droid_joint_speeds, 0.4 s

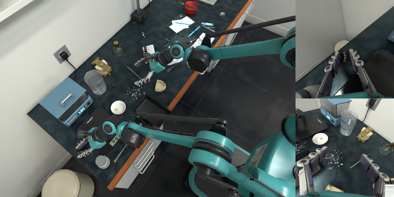R joints -8 48 127 32 49 137, 805 26 125, 60 48 -65, 62 -78 0, 102. L joints 11 66 129 139 -58 59, 802 476 23, 41 65 -64, 85 -53 0, 30. Torso joints 82. Camera 415 401 887, 30 -34 -89, -80 -60 -4

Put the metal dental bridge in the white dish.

[0.00, 0.00, 0.00, 0.00, 0.00, 0.00, 0.12, 0.00, 0.00, 0.00, 0.00, 0.00, 0.00, 0.95, 0.000]
